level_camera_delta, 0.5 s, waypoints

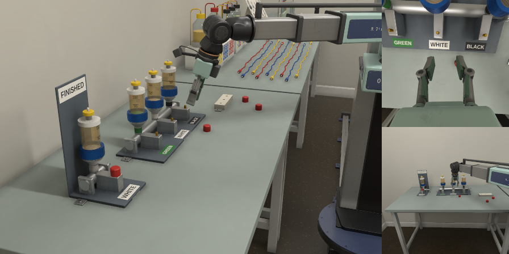R 7 433 1297, -30 95 7, 24 0 97, 45. Base. Camera 560, 0 38 93, 100 0 0

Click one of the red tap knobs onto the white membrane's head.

R545570531499510496500 B500500500
